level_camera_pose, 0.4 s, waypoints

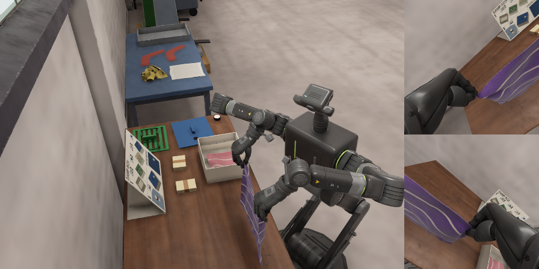R 98 1008 1176, 2 100 -4, -96 1 -27, 0, tips 15 38 126, 20 50 125, 3 47 126, -13 47 122, -27 49 109. L 149 991 886, 0 100 0, 100 0 4, 0, tips 12 -45 124, 22 -48 125, 4 -49 127, -13 -47 122, -28 -49 109. Base. Camera 1356, -4 58 81, 100 7 0
R524752544502600496404501473000t500500500i500500500m500500500r500500500l500500500 L537748472500600500600500504000t500500500i500500500m500500500r500500500l500500500 B500500500

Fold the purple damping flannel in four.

R525748543500600500401501484000t502525489i500489495m501494497 L537748467500600500599500516000t506481492i498510495m501508496l500499500
